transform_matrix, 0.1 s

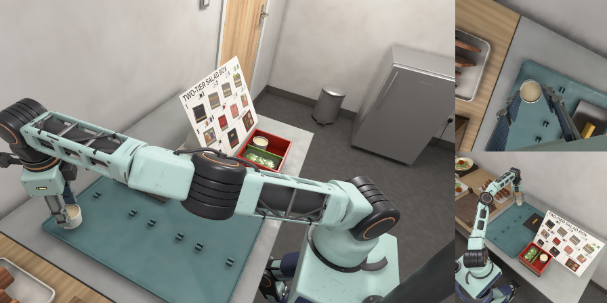R 670 239 78, 6 -7 -100, 61 -79 10, 52. Base. Camera 197 483 663, 24 -73 -64, -90 -41 12
matrix: 0.790 0.610 0.061 0.670 0.613 -0.787 -0.073 0.239 0.003 0.095 -0.995 0.078; gripper: 0.052
base: 0.000 0.000 0.000

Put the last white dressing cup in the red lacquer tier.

matrix: 0.795 0.603 0.060 0.659 0.606 -0.792 -0.075 0.226 0.002 0.096 -0.995 0.103; gripper: 0.043
